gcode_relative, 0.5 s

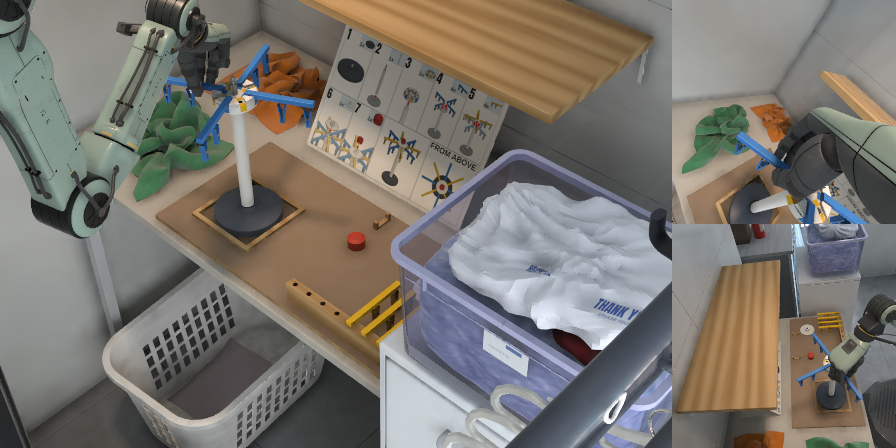R 428 315 317, -2 3 -100, 65 76 1, 12, tips 20 40 147, 30 71 149, 8 70 149, -13 52 67. Camera 22 -1264 1437, 28 68 -68, 91 -41 -3

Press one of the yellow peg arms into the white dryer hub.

G91 G1 X0.6 Y-6.7 Z29.9 A0.0 B0.0 C0.0 S17.7
M100 (thumb) -0.1 -0.6 0.8
M100 (index) 0.0 1.9 1.0
M100 (middle) 0.0 3.2 1.0
M100 (ring) 0.0 -1.1 6.0
